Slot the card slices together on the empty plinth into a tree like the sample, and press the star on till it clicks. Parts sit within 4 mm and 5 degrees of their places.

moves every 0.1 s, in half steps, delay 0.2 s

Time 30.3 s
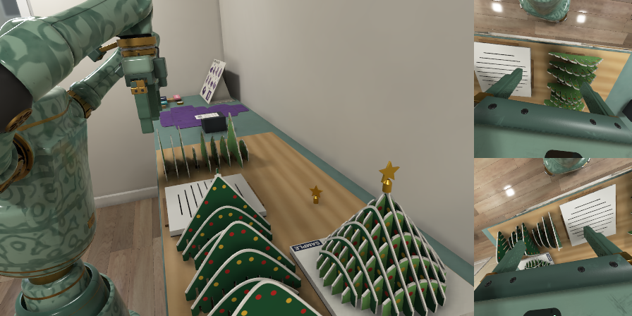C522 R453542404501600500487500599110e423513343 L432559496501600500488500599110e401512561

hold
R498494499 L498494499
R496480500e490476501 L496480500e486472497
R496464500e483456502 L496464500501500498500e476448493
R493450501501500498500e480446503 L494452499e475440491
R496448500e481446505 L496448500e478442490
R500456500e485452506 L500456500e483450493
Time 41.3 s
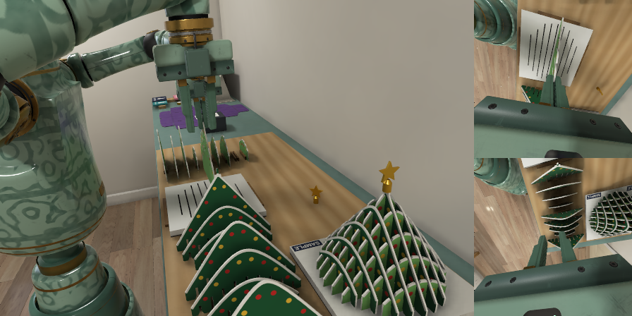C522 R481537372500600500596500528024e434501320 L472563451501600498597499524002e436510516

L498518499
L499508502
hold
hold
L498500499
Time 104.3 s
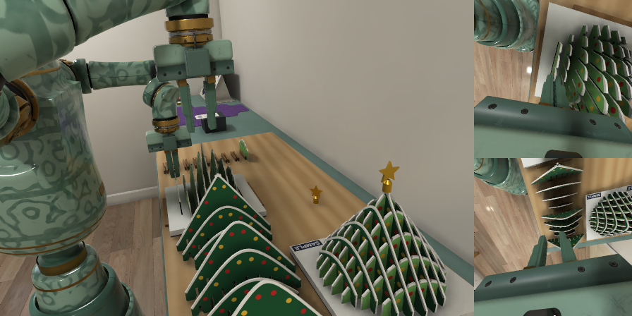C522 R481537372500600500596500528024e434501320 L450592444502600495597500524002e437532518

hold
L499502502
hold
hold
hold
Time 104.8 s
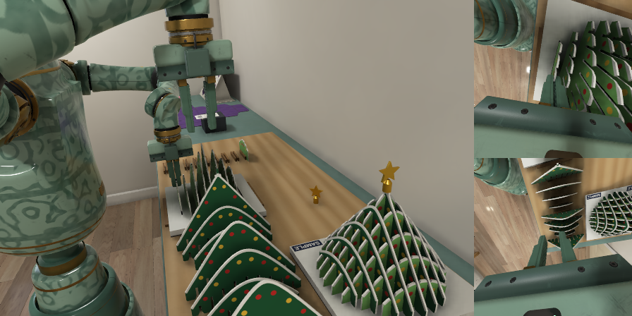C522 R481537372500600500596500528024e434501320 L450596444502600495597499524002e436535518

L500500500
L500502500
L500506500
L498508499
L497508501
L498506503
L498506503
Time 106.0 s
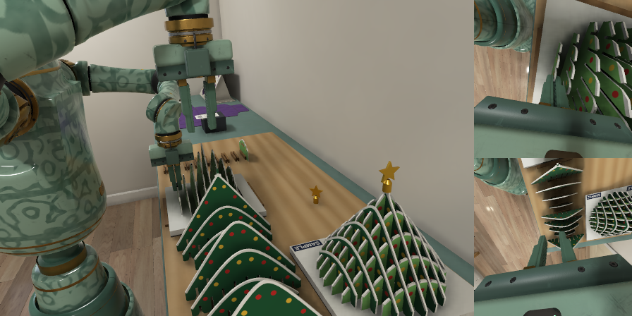C522 R481537372500600500596500528024e434501320 L451600444501600496597500524002e436537518

L501506498504500500500
hold
hold
L500500500500500500510
L500500500500500500506
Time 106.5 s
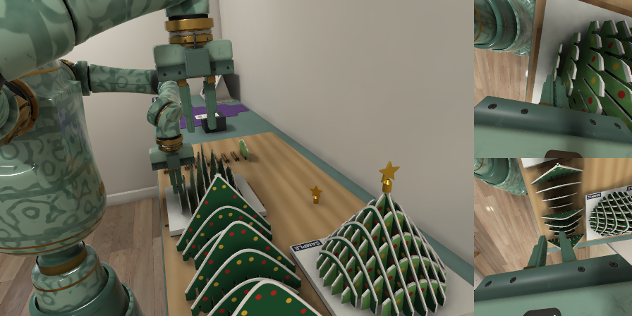C522 R481537372500600500596500528024e434501320 L451602444500600499597500524002e437537515

L500498500
L500486500
L499472502
L500452504
L502432508
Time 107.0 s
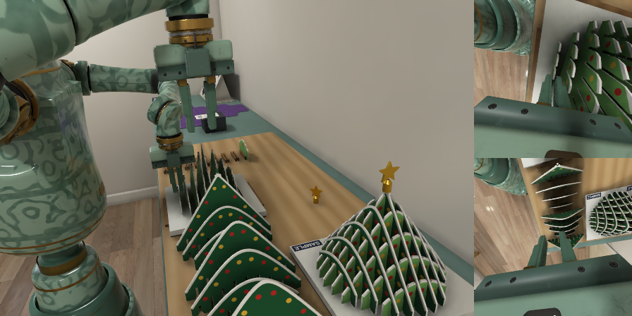C522 R481537372500600500596500528024e434501320 L451599444500600499597500524006e437535515

L510424519
L516424532
L524432550
L531442563
L539456577e477484556
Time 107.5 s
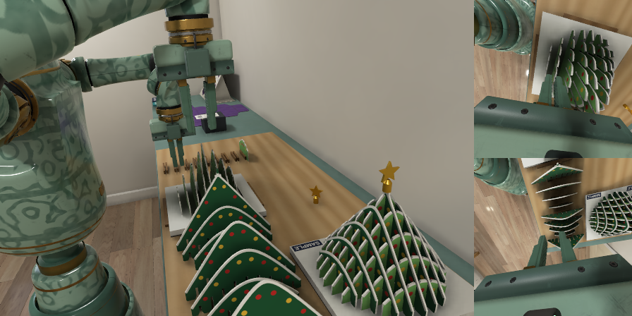C522 R481537372500600500596500528024e434501320 L454580451501600499597500524006e436521522

L543470586e474496559
L546482593e473502556
L548490594501500498500e474510550
L548500594e474514545
L548504594
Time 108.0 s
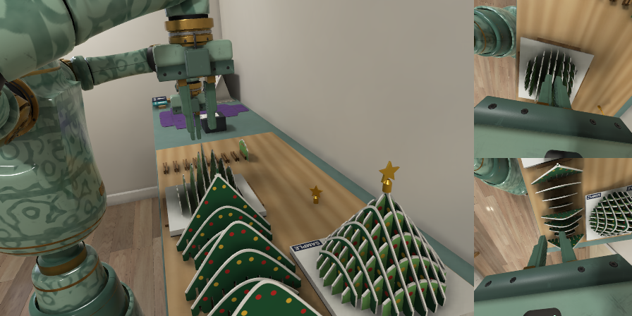C522 R481537372500600500596500528024e434502320 L468572477501600499597500524006e429520538

L549508597
L548514594503500499518
L548518594
L548520594
L547522591
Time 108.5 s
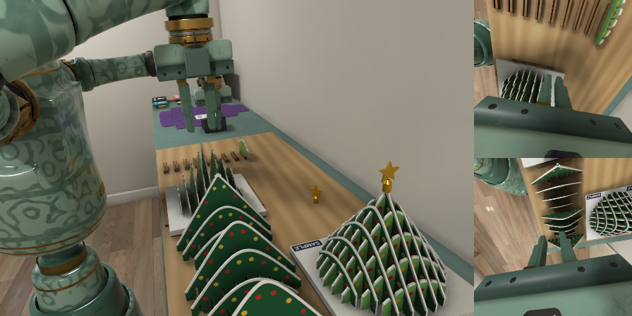C522 R481537372500600500596500528024e434502320 L480575501501600499597499524024e423525546

L547526591
L548530589
L546536586
L540542575
L534546563
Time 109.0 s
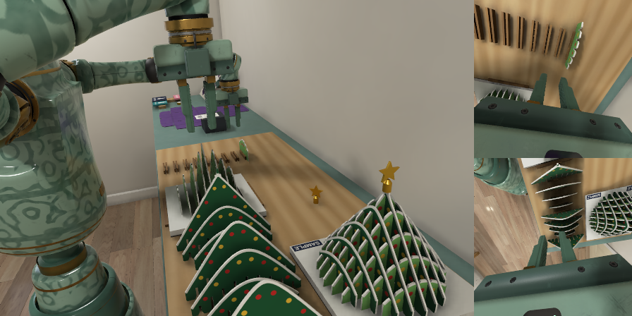C522 R481537372500600500596500528024e434502320 L494584528500600499597500524024e423531546

L523546541
L515544522
L508534509
L503522502
L501512498500500500500
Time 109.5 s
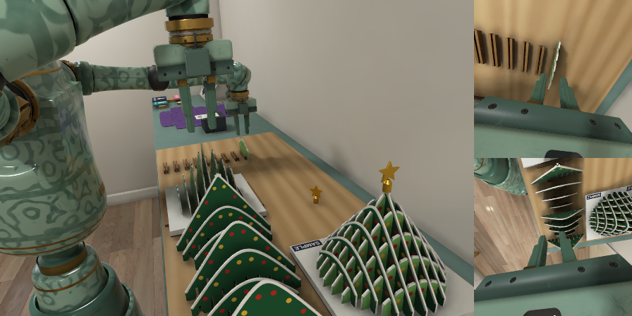C522 R481537372500600500596500528024e434501320 L499594536501600499597499524024e426537541

hold
hold
hold
L497512501
L498524499
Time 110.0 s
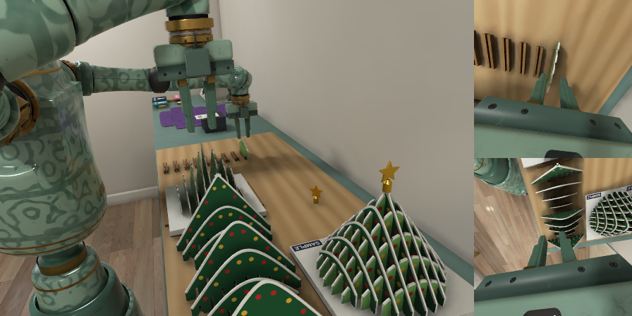C522 R481537372500600500596500528024e434501320 L499596536501600499597500524024e426538540

L498528499
L498524499
L498516499
L498508499
hold
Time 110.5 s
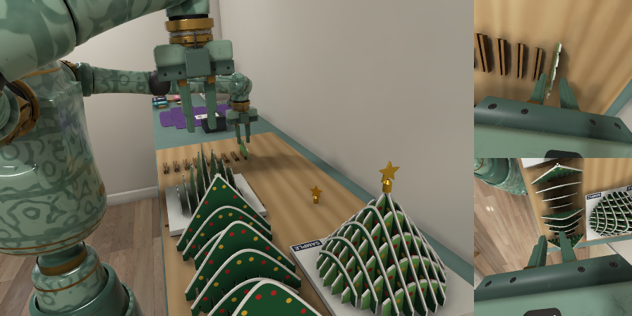C522 R481537372500600500596500528024e434501320 L499602536501600499597500524024e426541539

hold
L500498500500500500476
hold
hold
hold
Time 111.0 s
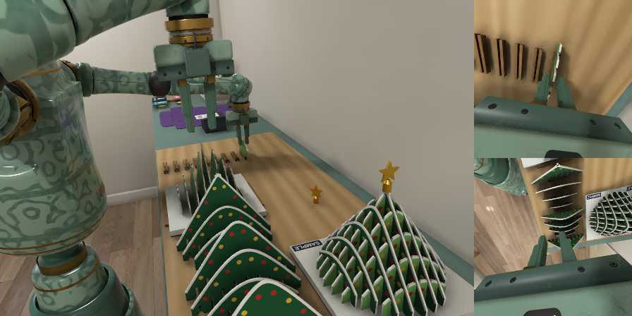C522 R481537372500600500596500528024e434501320 L499603536500600499597500524002e426541539

L498496499
L498484499
L498470499
L498460487
L497456473
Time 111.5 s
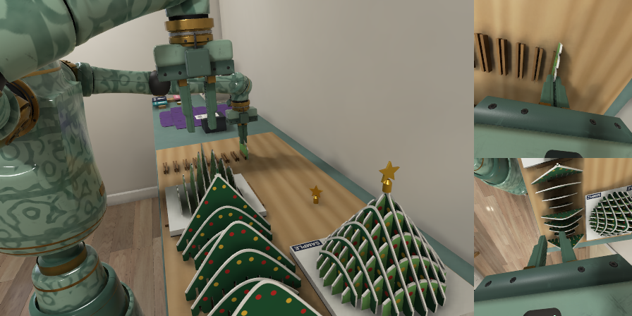C522 R481537372500600500596500528024e434501320 L499600536501600499597500524002e426540540

L496456450
L495460424
L494466405497500501500
L491474394e514482480
L491482394497500501500
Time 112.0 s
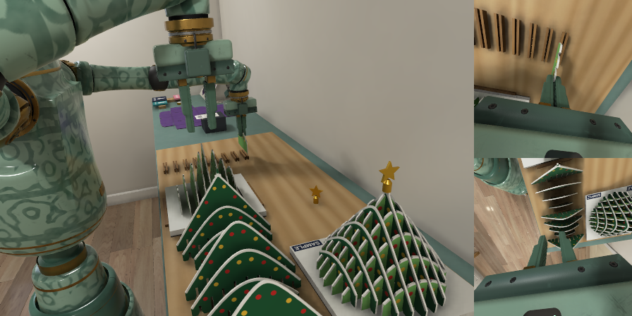C522 R481537372500600500596500528024e434501320 L498589519501600499597499524002e427535539

L490486391496500500500
L491488389
L493492390
L493496390498500499500
L491498389497500498500
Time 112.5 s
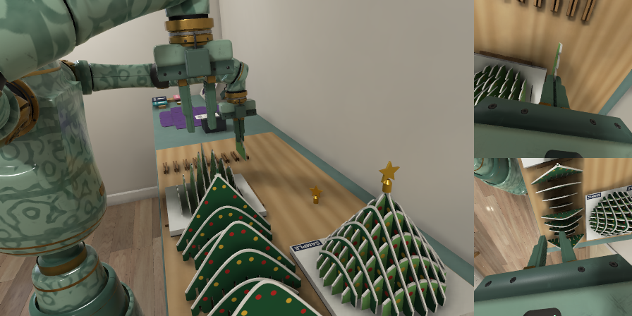C522 R481537372500600500596500528024e434501320 L495585487501600497597500524002e433533529

L491502394
L493510399
L494520414498500499500
L494526430
L496532454
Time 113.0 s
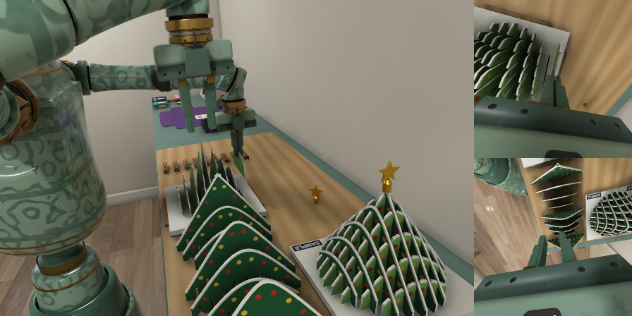C522 R481537372500600500596500528024e434501320 L493589460501600496597500524002e438534512

L498534476498500499500
L499530490
L499520497
hold
hold
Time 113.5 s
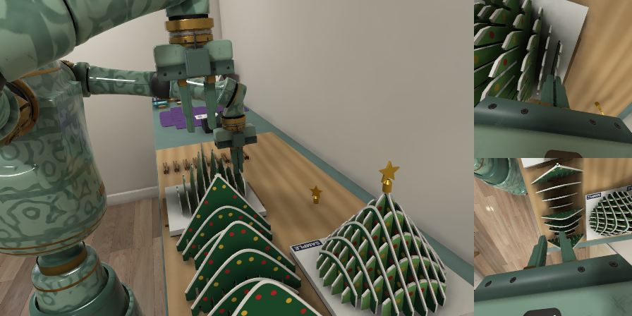C522 R481537372500600500596500528024e434501320 L493596455502600495597500524002e438538507

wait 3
L499500502
L499502502
L500504500
L500506500
L500508500
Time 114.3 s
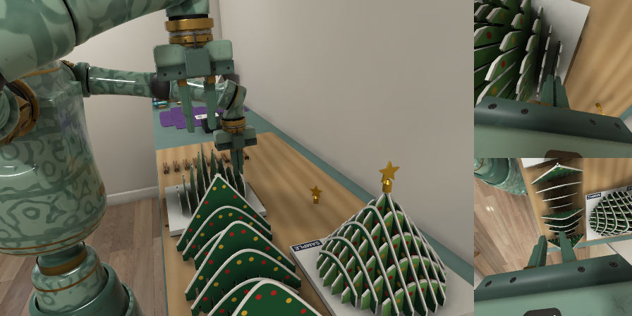C522 R481537372500600500596500528024e434501320 L493597455502600495597500524002e438539507

L499510502
L498508503
L497510505
L500500500500500500500
hold
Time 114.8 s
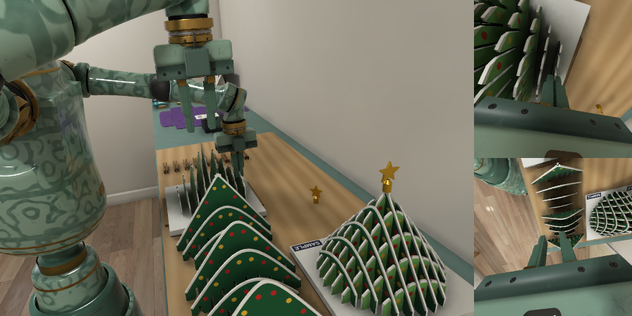C522 R481537372500600500596500528024e434501320 L493598455502600495597499524002e438540506

hold
hold
hold
hold
L499498502
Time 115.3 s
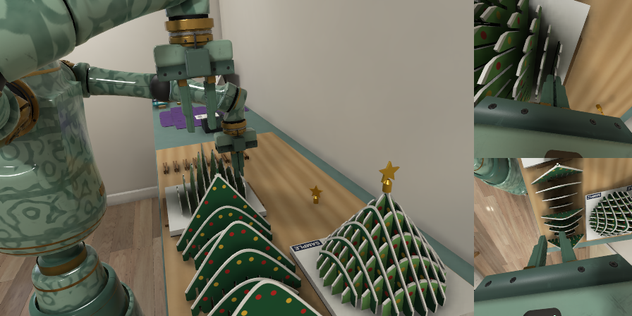C522 R481537372500600500596500528024e434501320 L493598455502600495597499524002e438540506

L499492502
L498486499
L498490499
hold
hold
hold
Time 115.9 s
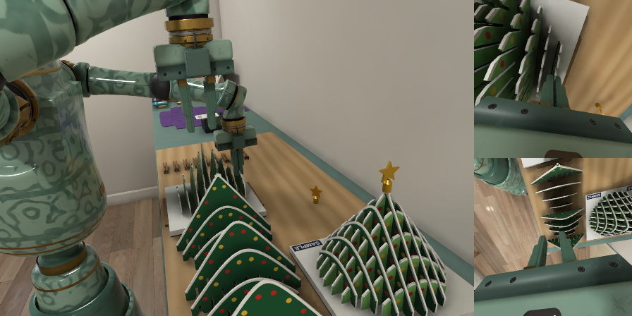C522 R481537372500600500596500528024e434501320 L493596455502600495597499524002e438539507

L498502499
L498504499
L498508499
L498510499
L499508502
L498504503
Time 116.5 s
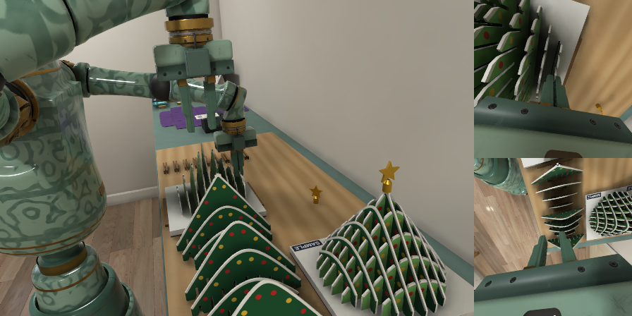C522 R481537372500600500596500528024e434501320 L493598455502600495597499524002e438540506

L498506503
L499508502
L500508500503500499500
L501508498504500500500
L501510498506500501500
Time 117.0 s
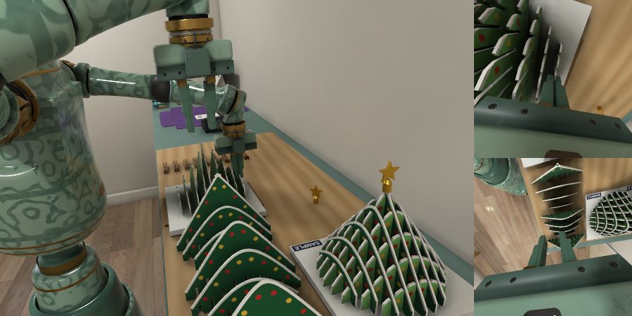C522 R481537372500600500596500528024e434501320 L493600455502600496597499524002e438541506

L501508498506500501500
hold
hold
hold
hold
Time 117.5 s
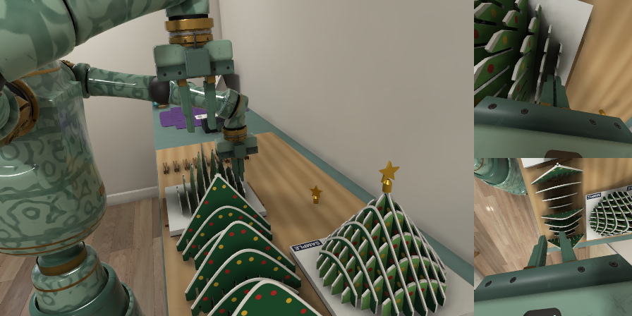C522 R481537372500600500596500528024e434501320 L493602455501600499597499524002e438541503

R500486500 L500498500500500500510
R501474503500504500500 L500496500500500500506
R499472511500514500500 L500484500
R499478518500524500500 L499468502
R500490521500530500500 L494448506
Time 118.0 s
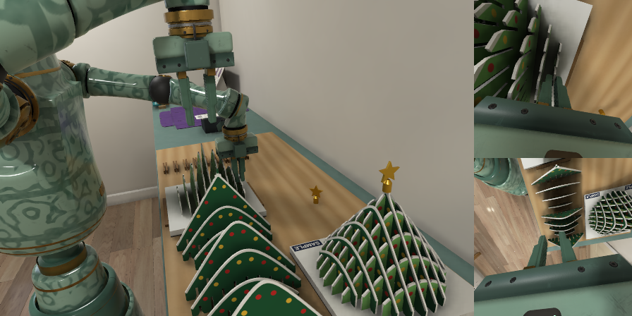C522 R481533374500600500598500521024e435499321 L493599455501600499597499524006e438540503

R499504522500534500500 L488430514
R501510523500534500500 L478418527500500500500
R501514523500534500500 L467416541
R500516525500534500500 L456420553
R500518525500536500500 L449426561
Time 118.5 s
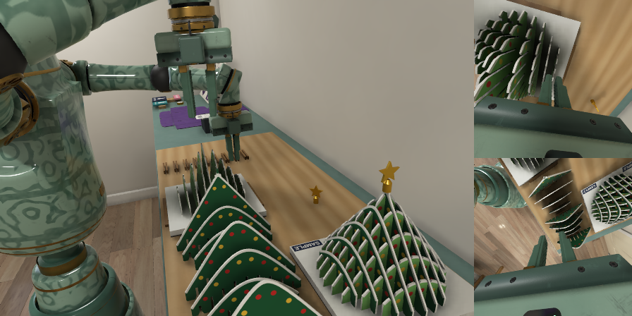C522 R482535380500600500599500489024e439499324 L488579462502600499597498524006e438530514

R501520523500536500500 L445434568
R499522522500534500500 L441442572
R498522524500534500500 L440446574
R498522524500534500500 L439450576
R501524523500536500500 L436454576
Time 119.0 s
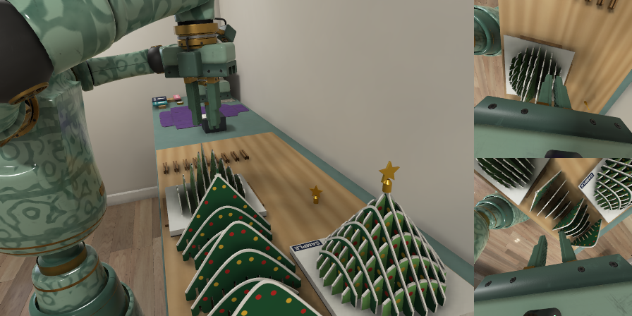C522 R482541387500600500590500457024e443502327 L473562481502600499597498524006e429518537

R501526523498536499500 L435456578501500503534
R501526523498534499500 L437460579
R501526523500536500500 L436460581
R501526523501536498500 L435462583
R501526523501536498500 L434466580
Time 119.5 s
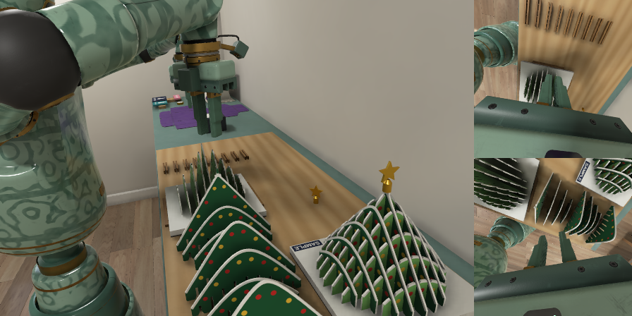C522 R482548393500600500570500429024e447505330 L456551503502600499597498524006e411510556

R501526523500534500500 L436474576
R501528523500534500500 L441482572
R501528523500536500500 L450492564
R501530523500536500500 L460502551
R501530523500536500500 L471514534
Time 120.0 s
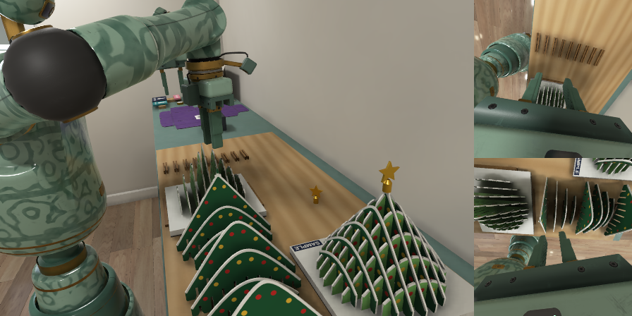C522 R483555399500600500546500411024e452509334 L442546520502600499597498524040e389509569

R501530523500532500500 L481524521
R500534521500520500500 L490524510
R500534516 L498516503
R500528509 L500508500
R501518503
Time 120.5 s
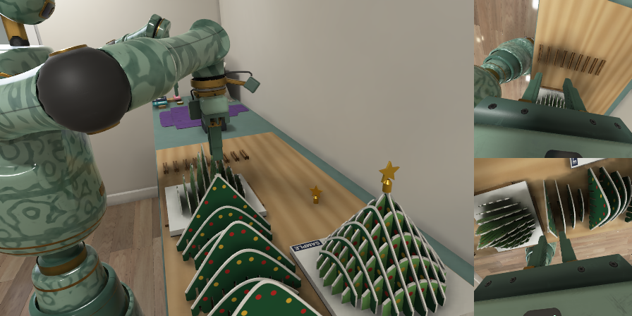C522 R483565406500600500524500403024e455514338 L437551526501600500597499524040e383513572

R500510500 L498500499
R498502499
hold
hold
hold
hold
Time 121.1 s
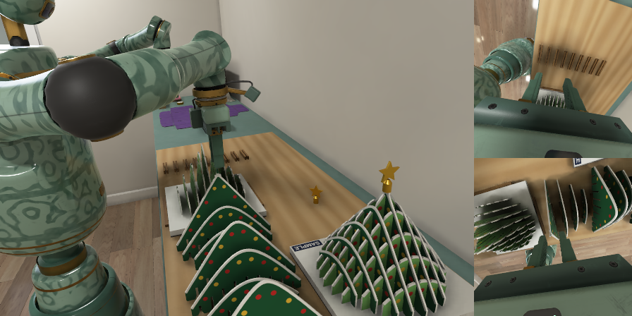C522 R483567406500600500525500403024e456516338 L437552526501600500597499524040e383513572

hold
R498498499
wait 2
R497514501
R496528500
R496532500501500498500
R497526501
R500516500
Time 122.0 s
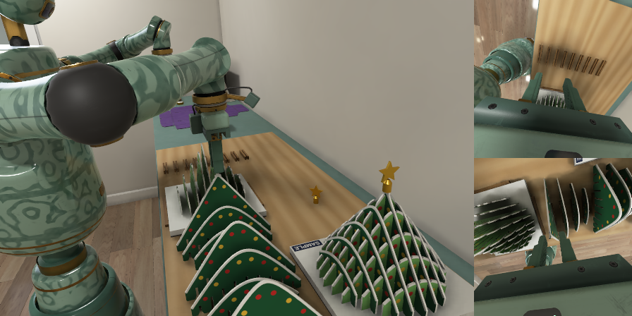C522 R482572406500600500525500403024e456518338 L437552526501600500597499524040e383513572

R500508500
hold
R498500499
R498500499500500500476
hold
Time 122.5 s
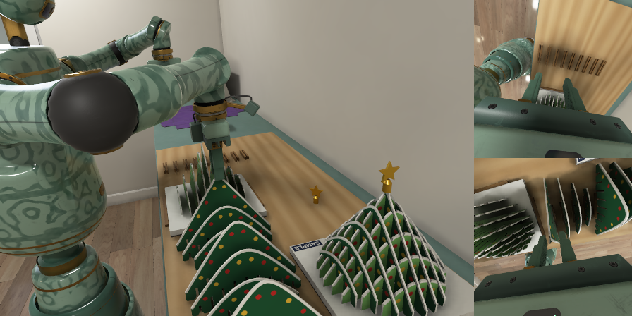C522 R482574406501600501525500403024e456519337 L437551526501600500597499524040e383513572

hold
hold
R500496500
R500486500
R497470501
R496450502
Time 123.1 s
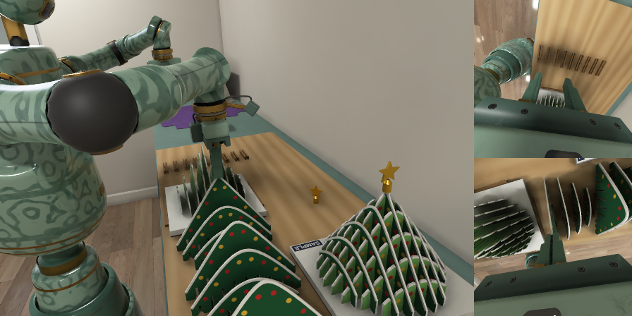C522 R482574406501600501525500403002e456519337 L437552526501600500597499524040e383513572

R497432505
R498416512
R495406520
R491404532
R488408541
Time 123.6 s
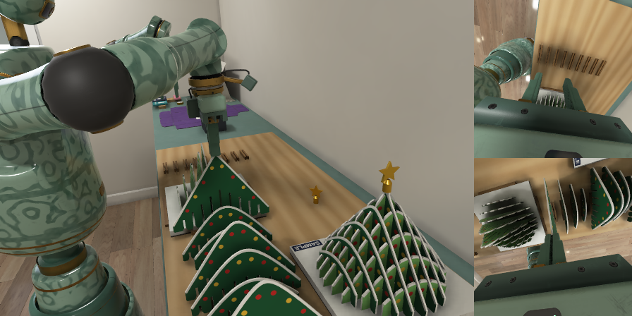C522 R482556408501600501525500403002e456509341 L437551526501600500597499524040e383513572

R485414551
R484420560
R481428570
R480436576
R480446580
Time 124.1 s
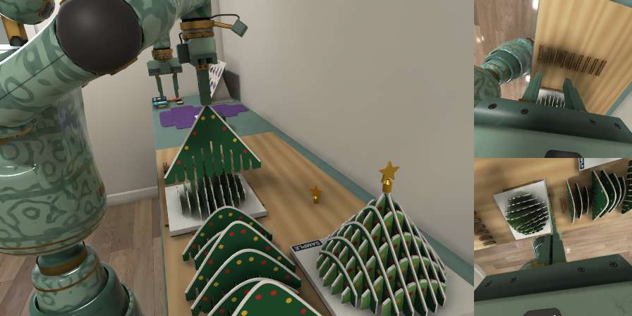C522 R478533421501600500525500403002e458495356 L437552526501600500597499524040e383513572

R480452580
R479464573
R482476564
R487490552
R489502540
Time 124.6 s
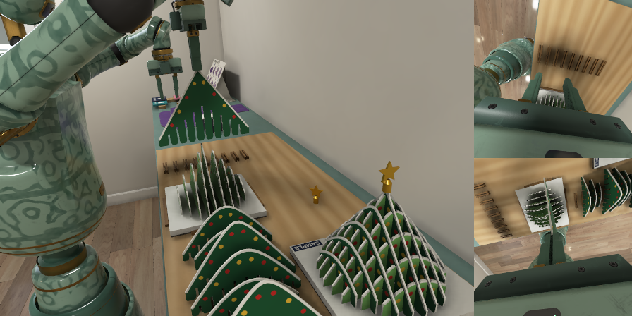C522 R473520442501600500525500403002e458486376 L437552526501600500597499524040e383513572

R492516526
R497524514
R498524503
R500518500
hold
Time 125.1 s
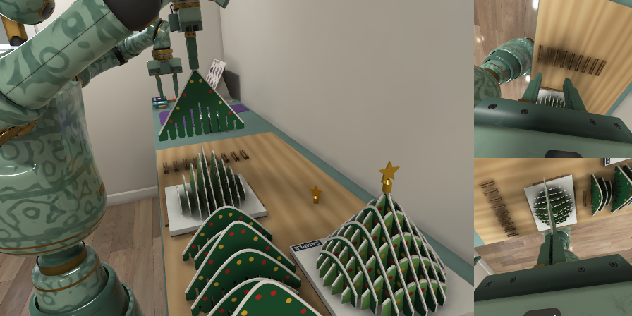C522 R471524451501600500525500403002e460488381 L437552526501600500597499524040e383513572

R498502499
hold
hold
R498506499
R498514499
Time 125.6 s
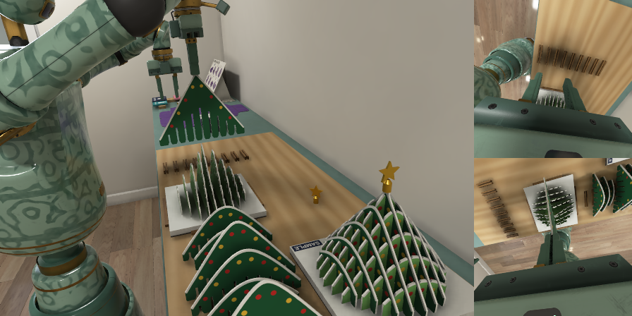C522 R471525450501600500525500403002e460489381 L437552526501600500597499524040e383513572

R498526499
R498534499
R498540499
R500542500
R498544499
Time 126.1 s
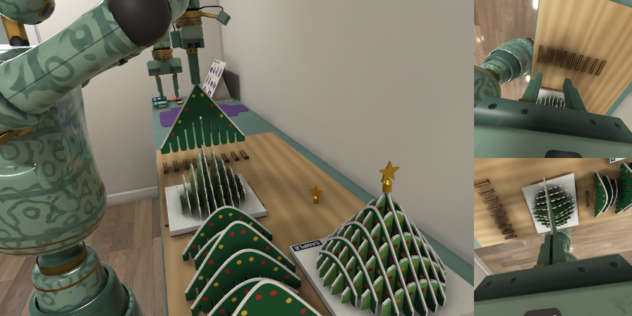C522 R471534450501600501525500403002e462494380 L437552526501600500597499524040e383513572

R498544499
R500540500
R500536500
R498528499
R498520499
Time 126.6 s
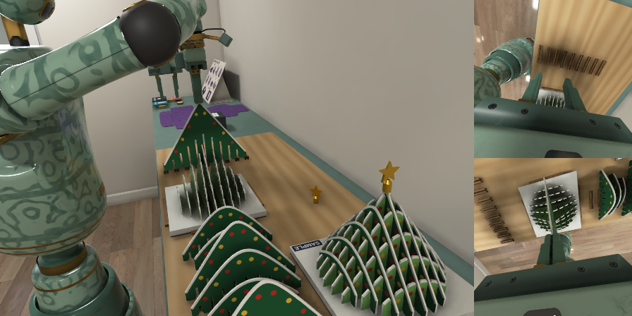C522 R471545450501600501525500403002e465501379 L437552526501600500597499524040e383513572

R498520499
R500522500
R500528500
R498534499
R498540499
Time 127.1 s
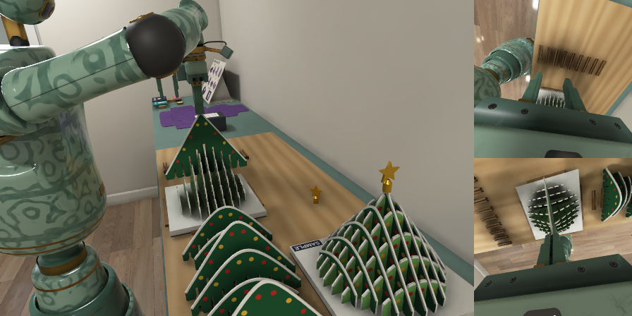C522 R471551451501600501525501403002e466506378 L437552526501600500597499524040e383513572

R500544500498500499500
R501544498
R498544499
R498540499
R500534500
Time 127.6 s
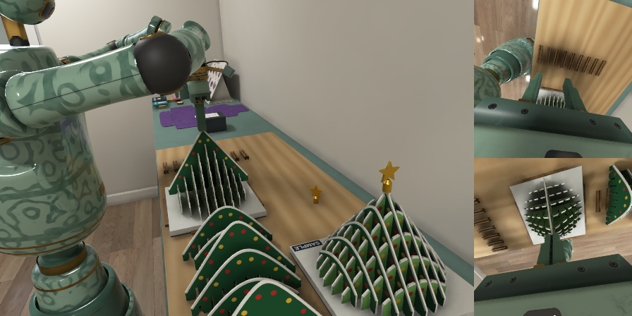C522 R471565451501600500525500403002e468513378 L437552526501600500597499524040e383513572

R500524500
R500514500
hold
hold
R498500499
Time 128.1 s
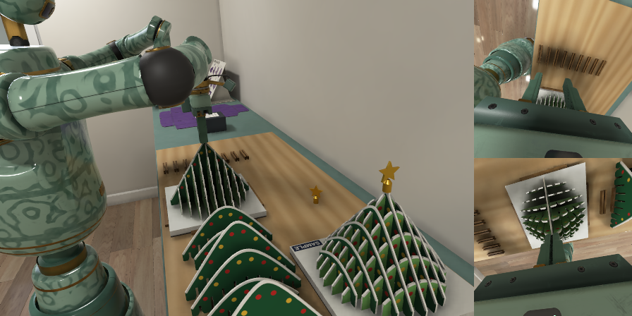C522 R471570451501600500525500403002e468516378 L437552526501600500597499524040e383513572

hold
R498500499500500500510
R500498500500500500505
R500496500
R498484499
R498472499
R500462491
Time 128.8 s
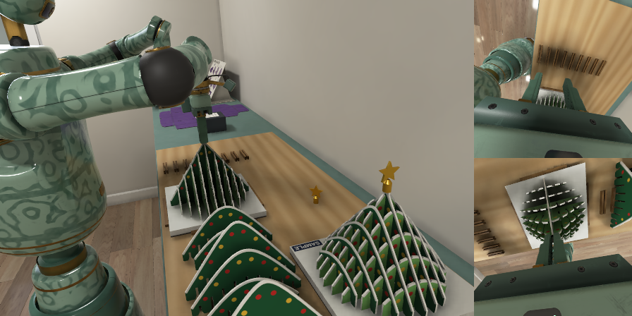C522 R471568451501600500525500403005e468516378 L437552526501600500597499524040e383513572

R504458481
R509460459
R514468439
R518476419
R524486405
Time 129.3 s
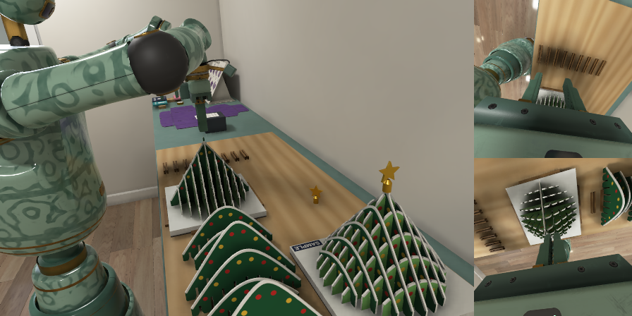C522 R474558440501600500525500403005e466509370 L437552526501600500597499524040e383513572

R525492399
R525498399
R526502397
R525504399
R523506398
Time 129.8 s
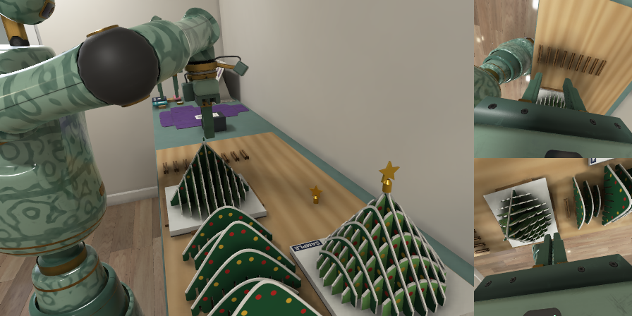C522 R481557412501600500525500403005e459509346 L437552526501600500597499524040e383513572

R523506398500500500500
R525506399
R525508399
R525510399
R527510400500500500519
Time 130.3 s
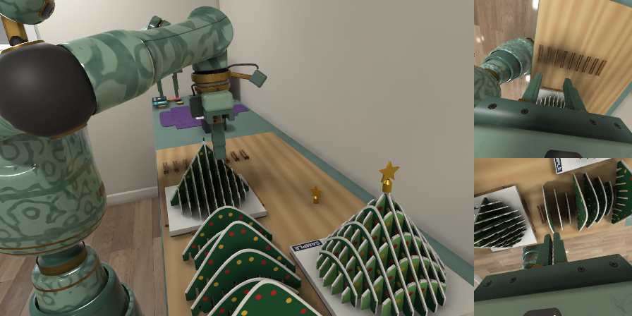C522 R487559387501600501525500403005e446512327 L437551526501600500597499524040e383513572

R524512401
R524514401
R525516399
R527518400
R525524404
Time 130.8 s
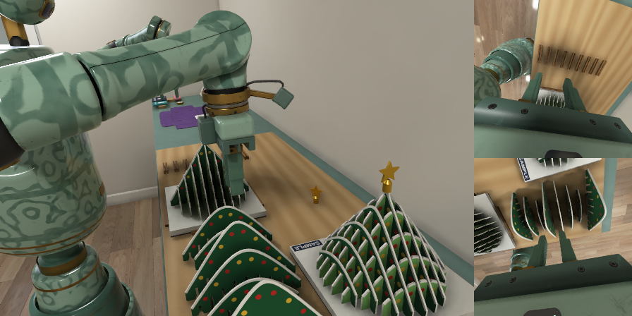C522 R494562359501600501525501403024e435516317 L437551526501600500597499524040e383513572

R523528407
R520532420
R517536434
R511538456
R508536474
